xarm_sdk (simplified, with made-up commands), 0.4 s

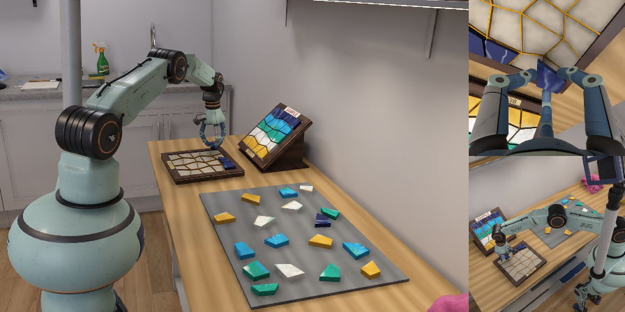R 433 543 71, 6 1 -100, -2 100 1, 37, tips 0 -26 146, 24 13 146, -23 13 146. Base. Camera 49 -1074 654, 26 90 -36, 96 -27 1
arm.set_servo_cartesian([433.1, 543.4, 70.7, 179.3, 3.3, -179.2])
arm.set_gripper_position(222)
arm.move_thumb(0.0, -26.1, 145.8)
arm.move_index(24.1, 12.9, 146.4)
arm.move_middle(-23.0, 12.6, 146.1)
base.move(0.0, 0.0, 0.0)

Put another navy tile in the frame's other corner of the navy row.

arm.set_servo_cartesian([436.1, 554.6, 65.7, 178.9, 3.6, -179.7])
arm.set_gripper_position(135)
arm.move_thumb(0.0, -22.7, 144.6)
arm.move_index(16.6, 9.8, 144.0)
arm.move_middle(-16.2, 11.2, 144.1)
base.move(-0.2, -0.2, 0.0)
